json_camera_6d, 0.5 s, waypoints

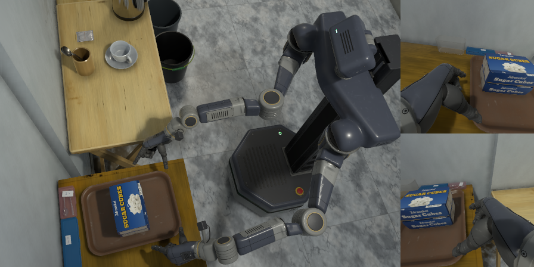R -187 116 1430, -17 91 38, -98 -15 -8, 72, tips 15 -12 123, 16 106 124, 6 44 74, -10 41 66, -22 39 59. L -115 369 1323, -48 -19 85, 81 -48 35, 70, tips 15 12 123, 15 -101 125, 6 -44 74, -10 -40 66, -21 -39 59. Camera 1487, 9 -42 -90
{"right": {"position": [-0.187, 0.116, 1.430], "rotation": [0.017, 0.389, -0.921, -0.985, -0.152, -0.082], "gripper": 0.072, "thumb": [0.015, -0.012, 0.123], "index": [0.016, 0.106, 0.124], "middle": [0.006, 0.044, 0.074], "ring": [-0.010, 0.041, 0.066], "little": [-0.022, 0.039, 0.059]}, "left": {"position": [-0.115, 0.369, 1.323], "rotation": [-0.341, -0.860, -0.380, 0.806, -0.475, 0.353], "gripper": 0.070, "thumb": [0.015, 0.012, 0.123], "index": [0.015, -0.101, 0.125], "middle": [0.006, -0.044, 0.074], "ring": [-0.010, -0.040, 0.066], "little": [-0.021, -0.039, 0.059]}}

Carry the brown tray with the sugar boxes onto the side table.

{"right": {"position": [-0.140, 0.072, 1.398], "rotation": [0.222, 0.336, -0.915, -0.905, -0.280, -0.322], "gripper": 0.072, "thumb": [0.015, -0.012, 0.124], "index": [0.016, 0.106, 0.124], "middle": [0.006, 0.044, 0.074], "ring": [-0.010, 0.041, 0.066], "little": [-0.021, 0.039, 0.059]}, "left": {"position": [-0.061, 0.348, 1.279], "rotation": [-0.133, -0.917, -0.376, 0.730, -0.347, 0.589], "gripper": 0.070, "thumb": [0.014, 0.014, 0.123], "index": [0.015, -0.105, 0.123], "middle": [0.006, -0.044, 0.074], "ring": [-0.010, -0.040, 0.066], "little": [-0.021, -0.040, 0.058]}}
